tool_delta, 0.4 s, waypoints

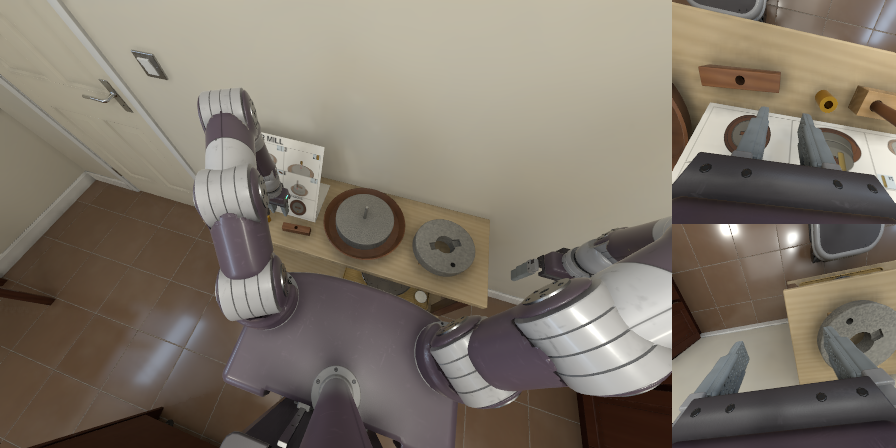R 526 641 169, 0 100 0, -95 0 30, 94. L -209 786 472, 1 100 0, -95 1 30, 38. Base. Head 17 62. Camera 867, 0 88 47, 100 0 0

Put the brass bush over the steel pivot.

R500500500500500500500 L516565523499500500500 B500500500
